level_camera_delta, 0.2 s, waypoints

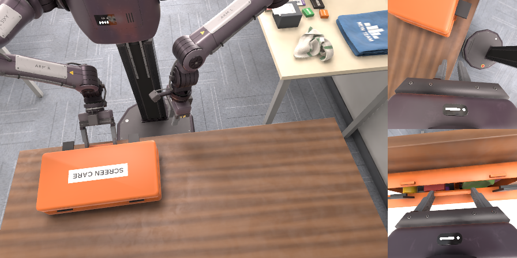R -356 854 439, 10 64 -76, 99 0 13, 90. L -86 777 498, -24 97 -9, -37 0 93, 26. Base. Camera 939, -1 86 51, 100 2 0

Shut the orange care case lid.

R499500501501501500495 L500500501 B500500500
